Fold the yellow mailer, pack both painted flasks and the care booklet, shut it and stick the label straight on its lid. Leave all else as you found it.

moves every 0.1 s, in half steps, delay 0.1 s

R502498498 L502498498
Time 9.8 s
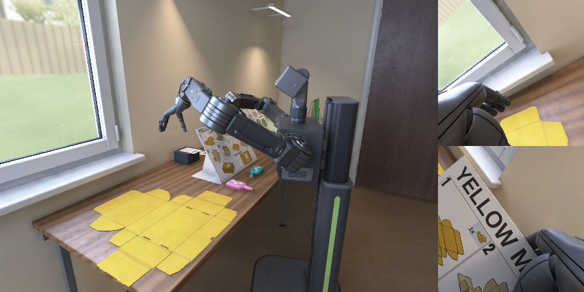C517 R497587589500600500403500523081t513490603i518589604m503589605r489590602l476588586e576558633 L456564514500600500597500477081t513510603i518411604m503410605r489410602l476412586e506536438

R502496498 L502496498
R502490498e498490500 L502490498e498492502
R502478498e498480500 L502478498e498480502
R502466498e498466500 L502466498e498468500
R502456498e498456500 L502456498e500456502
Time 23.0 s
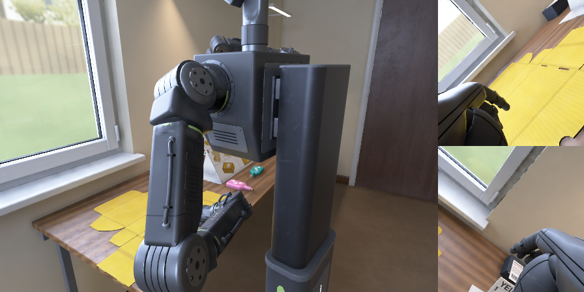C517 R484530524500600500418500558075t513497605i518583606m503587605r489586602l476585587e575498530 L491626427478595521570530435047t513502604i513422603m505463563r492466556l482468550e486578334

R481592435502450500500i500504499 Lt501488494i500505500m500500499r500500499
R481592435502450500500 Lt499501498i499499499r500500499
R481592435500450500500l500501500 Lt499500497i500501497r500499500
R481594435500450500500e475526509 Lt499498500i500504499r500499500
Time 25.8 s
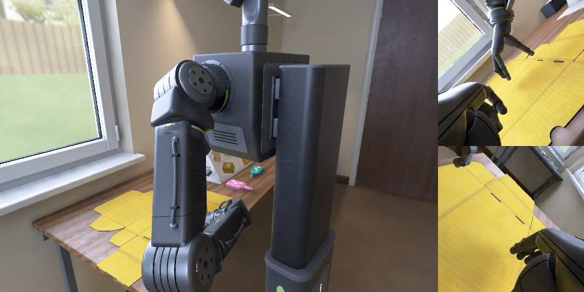C517 R466631469497600505439502421080t513493604i518586605m503586605r489586602l477584588e522536522 L491631426478595521570530435031t513491591i513430591m505463562r492467556l482467550e489577333

hold
hold
R502498498
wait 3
R502526498e507530493 L500516500
R502552496e510556483 L498530500
R502562496e514564480 L498528500
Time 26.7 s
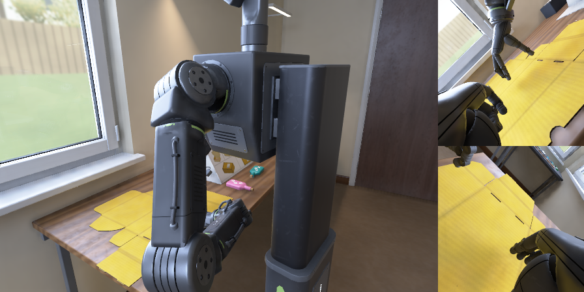C517 R466633469497600505439502421080t513493604i518586605m503586605r489586602l477584588e523540521 L491633426478595521570531435031t513491591i513430591m505463562r492467556l482467550e489578334

R502550498e510552481
R502530498e505528489
hold
hold
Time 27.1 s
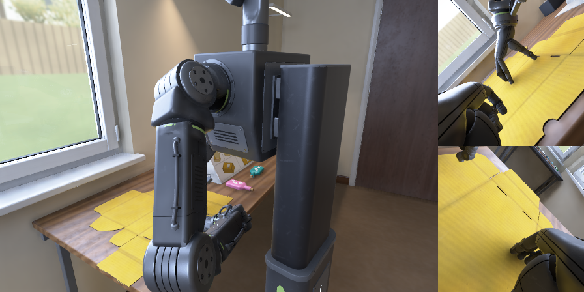C517 R466638469495600503439500421080t512493604i517586605m503585603r489586602l477584588e525545520 L491635426477595521570531435031t513491591i513430591m505463562r492467556l482467550e489578335

R502522502m501500503 L498500500
hold
Rm501501503
Rm501501503
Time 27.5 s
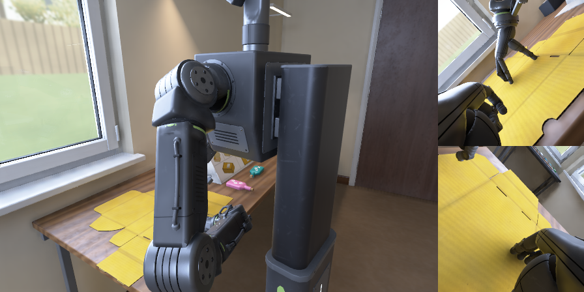C517 R466638469494600503439499421080t512492604i517585605m503585604r489586602l477584588e525545520 L491635426477595521570531435031t513491591i513430591m505463562r492467556l482467550e489578335

Ri501500499
Rt501501500i501500499m501501503
Ri501500499 L496500502
Rt501502501i501501499m501502504 L494500503
Ri501502498
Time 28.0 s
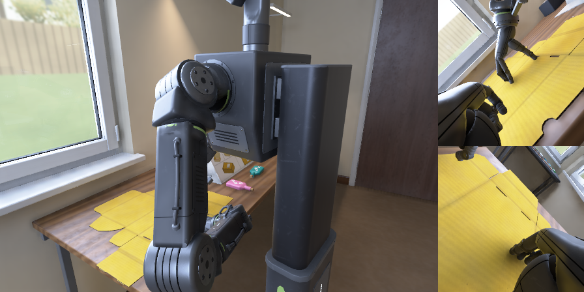C517 R466638469494600503439498421080t512492604i518584606m503585604r489586602l477584588e525545520 L491635426477595521570531435031t513491591i513430591m505463562r492467556l482467550e489578335

Ri501503498
Ri500505497
Ri500506496m500503502 L498500500
Ri500507496
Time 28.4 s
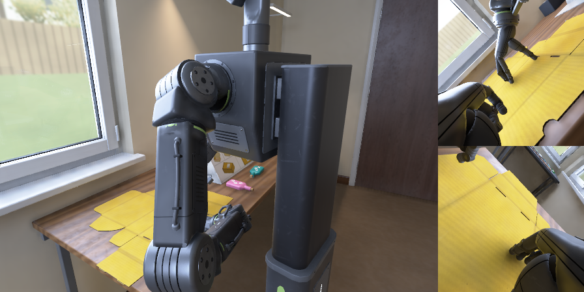C517 R466638469493600502439498421079t513493604i518585606m504585606r489586602l477584588e525545520 L491635426477595521570531435031t513491591i513430591m505463562r492467556l482467550e489578335

Ri500502499 L498506500
Ri500498501 L496514502
Ri499496502 L496522504
Rm501503502 L494524503
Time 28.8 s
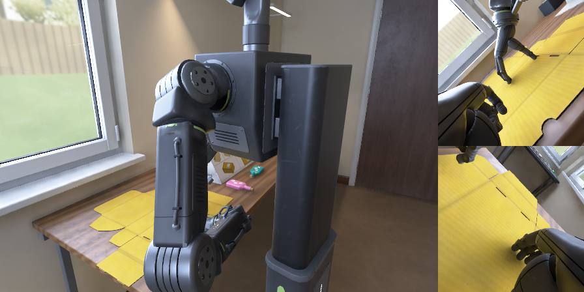C517 R466638469493600502439498421081t512493604i518588604m503585605r489586602l477584588e525545520 L491637426477595521570531435031t513491591i513430591m505463562r492467556l482467550e489579335

L492518503
Ri500499501 L487510507
Rm501504502 L483504508
L481504512
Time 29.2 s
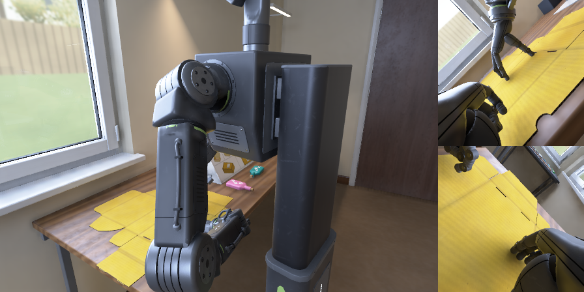C517 R466638469493600502439498421080t512493604i517586605m503585605r489586602l477584588e525545520 L490639427477595521570531435032t513491591i513430591m505463562r492467556l482467550e489579336

L481504510
hold
L487500505t499499499
Rt502501500m501504501 L489496505t499498499
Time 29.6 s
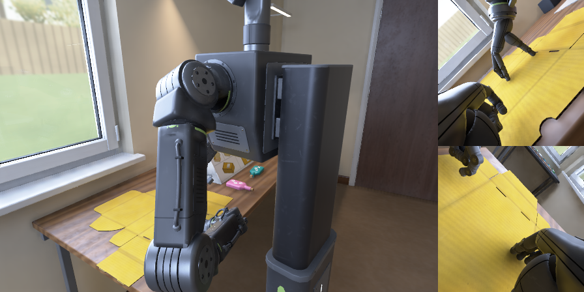C517 R466638469493600503438498421080t512493604i517586605m503585605r489586602l477584588e525545520 L488639428478595520570530435034t513493591i513430591m505463562r492467556l482467550e488579337

L489486507
L487474507t498497499
L485462508t498496499
L481456512t498495498
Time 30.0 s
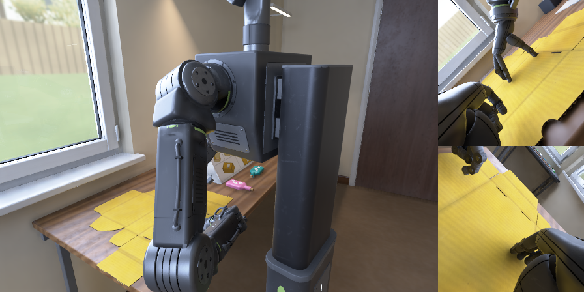C517 R466638469494600503439498421080t512493604i517586605m503586605r489586602l477584588e525545520 L488636428478595520570530435035t514494592i513430591m505463562r492467556l482467550e488579336

Rm502504502 L478460514t498494498
Rt502502500 L483474510t498493497
L492488503t501500500
Rt501503500
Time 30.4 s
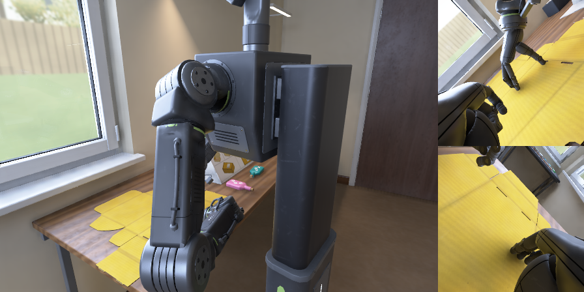C517 R466638469494600503439498421081t513493604i518586605m504586605r489586602l477584588e525545520 L485631430478595521570530435029t512488590i513430591m505463562r492467556l482467550e487579336

Rt501504500m501503502 Lt501503501
Ri500499499
Rm501502502 L502502498
Rt501503501 L522512486
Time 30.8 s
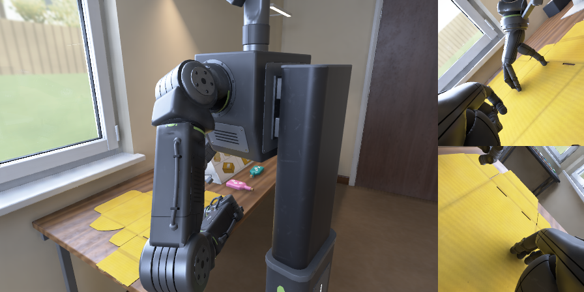C517 R466638469494600503438499421080t513494603i518586605m504587605r489586602l477584588e525545520 L485630430477595521570531435031t513491591i513430591m505463562r492467556l482467550e487579335

Rm501501503 L541522473
Rt501504501i500501501 L539522472
Rm501501503
hold
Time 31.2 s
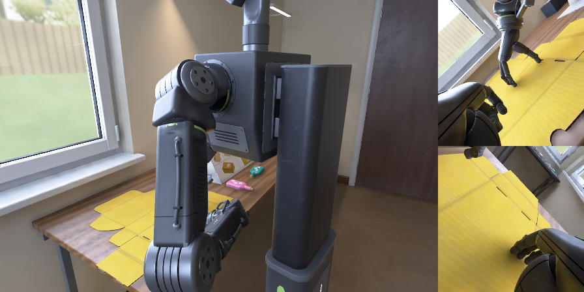C517 R466638469494600503439498421081t513493604i518586605m503587605r489586602l477584588e525545520 L491633426477595521570531435032t513491591i513430591m505463562r492467556l482467550e490577334

hold
Rm501500502
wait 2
Rt501504501
L496502500
Rm501500502
hold
Rm501499502
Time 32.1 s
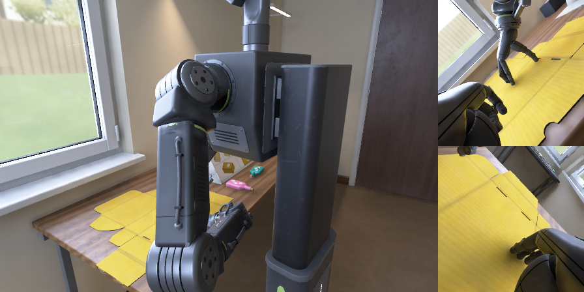C517 R466638469494600503439498421080t513493604i518586605m503586605r489586602l477584588e525545520 L491634426477595521570531435032t513491591i513430591m505463562r492467556l482467550e490577334

hold
Rt500504501i500499500
hold
L496510502e491504505
L492526503
L489536505
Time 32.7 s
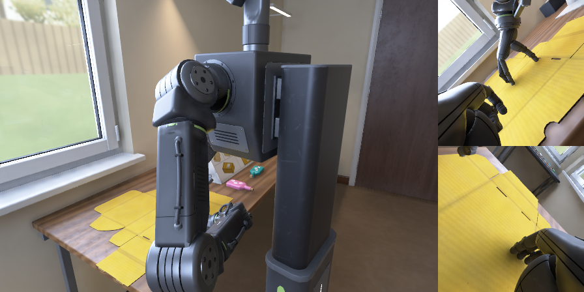C517 R466638469494600503438498421080t513493604i518586605m503586605r489586602l477584588e525545520 L491634426477595521570531435032t513491591i513430591m505463562r492467556l482467550e489578334

L490534503
L489524505
L487512507
L483506510
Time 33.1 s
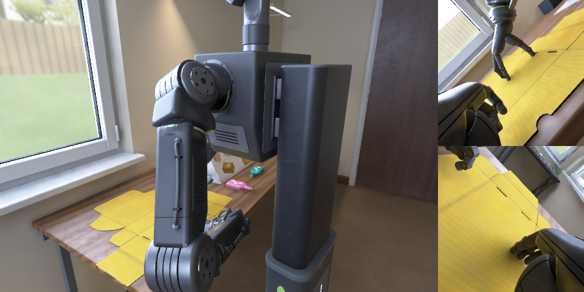C517 R466638469494600503438498421080t513493604i518586605m503586605r489586602l477584588e525545520 L490639427477595521570531435032t512491591i513430591m505463562r492467556l482467550e489579336

Rm502499503 L479504512
L481504512
hold
L487502507
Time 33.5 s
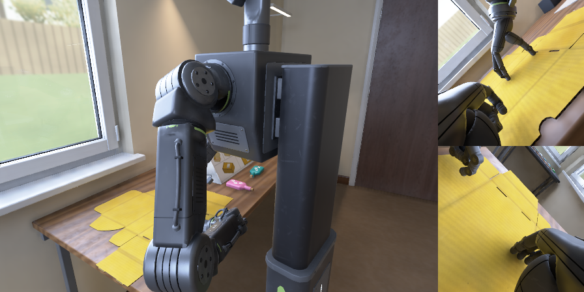C517 R466638469494600503438498421080t512493604i518585605m503586605r489586602l477584588e525545520 L488639428478595520570530435034t513493591i513430591m505463562r492467556l482467550e488579337

Rm502498502 L489496507t500497499
L489486507
L487474509t499496499
Rm502498503 L485464510t499495498
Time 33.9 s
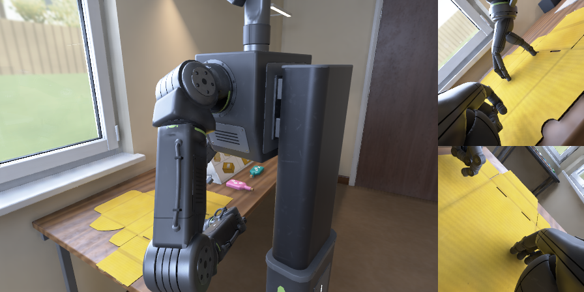C517 R466638469494600503438498421080t512493604i518585605m503586605r489586602l477584588e525545520 L487638428478595520570530435035t514494592i513430591m505463562r492467556l482467550e488579336

L480456514t499494498
L478460514t499493497
Ri500501500 Lt499492497
Rt501504500i500501500 Lt500500499
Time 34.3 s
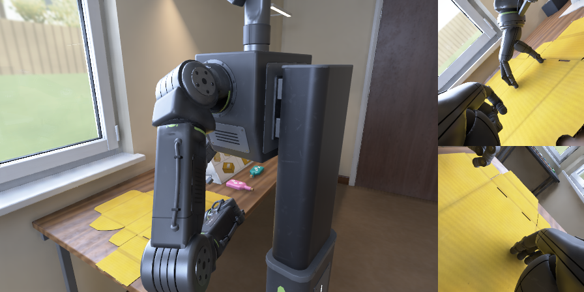C517 R466638469494600503438498421080t513494604i518585605m503586605r489586602l477584588e525545520 L485631430478595521570530435029t513488590i513430591m505463562r492467556l482467550e487579336

Ri500499500m503498502 Lt500503501
Ri500499500
Rm502497503
Lt500501500
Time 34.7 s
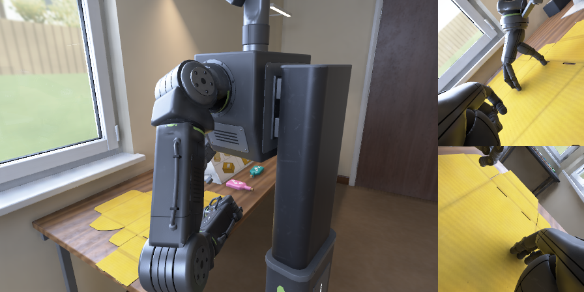C517 R466638469494600503438499421079t513494603i518586605m504587605r489586602l477584588e525545520 L485631430477595521570531435031t513491591i513430591m505463562r492467556l482467550e487579335

Rt500503501
Rt500503501m502496503 L511506491
Rt500504501 L535518478
L544522471e515494490
Rt500503500 L533516478
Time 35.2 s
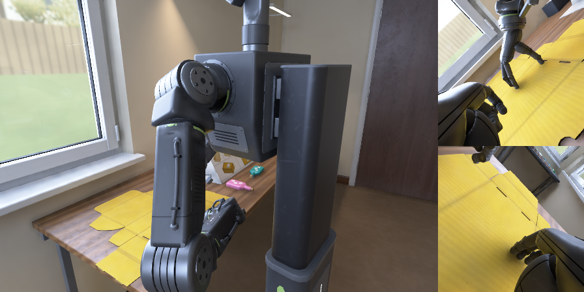C517 R466638469494600503438498421079t513494604i518586605m504586605r489586602l477584588e525545520 L488632428477595521570531435032t513491591i513430591m505463562r492467556l482467550e488578335

hold
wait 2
Rt500504501
Rm502496502 L498504502
L494518503500502500500
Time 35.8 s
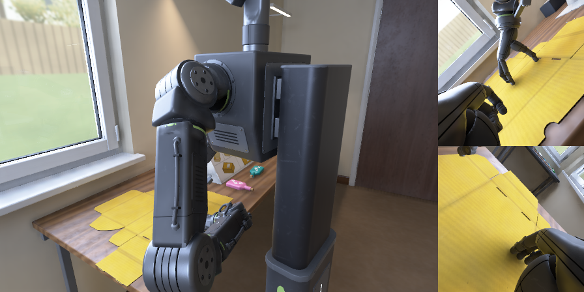C517 R466638469494600503438498421079t513494603i518586605m503586605r489586602l477584588e525545520 L491633426477595521570531435032t513491591i513430591m505463562r492467556l482467550e489578334

L489534505
Rt499504500 L488536503
L490530503
L487516505
